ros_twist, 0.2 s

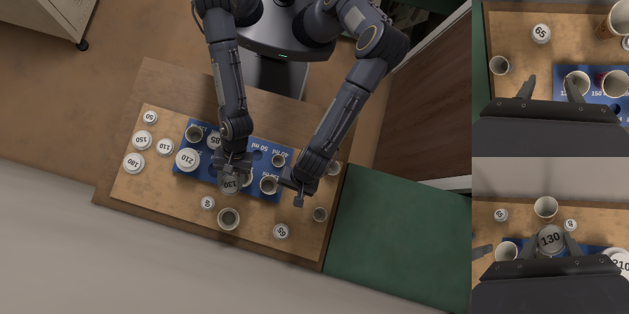R 700 12 143, 62 9 -78, 16 -99 1, 53. L 673 200 108, 34 -3 -94, -8 -100 0, 58. Base. Camera 761 45 1119, -15 -4 -99, -29 96 0

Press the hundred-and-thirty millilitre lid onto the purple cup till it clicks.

right_twist: {linear: {x: -0.067, y: 0.221, z: 0.003}, angular: {x: -0.01, y: 0.00, z: 0.19}}
right_gripper: {position: 0.051}
left_twist: {linear: {x: 0.059, y: 0.217, z: -0.032}, angular: {x: -0.01, y: 0.01, z: 0.34}}
left_gripper: {position: 0.058}
cmd_vel: {linear: {x: 0.000, y: 0.000}, angular: {z: 0.00}}
